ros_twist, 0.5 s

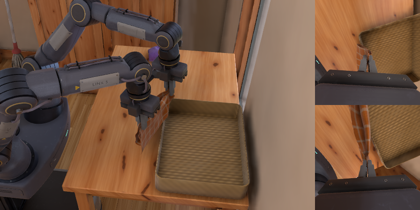R 510 -90 975, 5 3 -100, 93 -37 3, 3. L 582 85 975, 5 3 -100, 93 -36 4, 5. Base. Camera 636 -846 1742, -8 74 -67, 99 11 1

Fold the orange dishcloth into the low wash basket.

right_twist: {linear: {x: 0.147, y: -0.078, z: -0.090}, angular: {x: -0.08, y: -0.02, z: 0.63}}
right_gripper: {position: 0.000}
left_twist: {linear: {x: 0.032, y: -0.048, z: -0.092}, angular: {x: -0.08, y: -0.04, z: 0.64}}
left_gripper: {position: 0.007}
cmd_vel: {linear: {x: 0.000, y: 0.000}, angular: {z: 0.000}}
